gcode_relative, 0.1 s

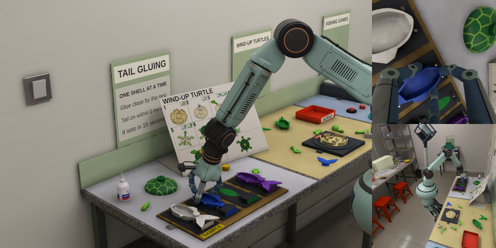R 519 211 34, 33 -10 -94, 22 -96 18, 46, tips 0 -36 147, 19 11 144, -31 20 147. Base. Camera -163 1538 823, 45 -82 -34, -88 -47 -3

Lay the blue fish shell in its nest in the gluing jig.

G91 G1 X0.0 Y0.0 Z0.9 A0.0 B0.0 C0.0 S72.6
M100 (thumb) 0.0 -11.1 -1.0
M100 (index) 15.4 8.3 1.0
M100 (middle) -10.1 5.5 -1.0
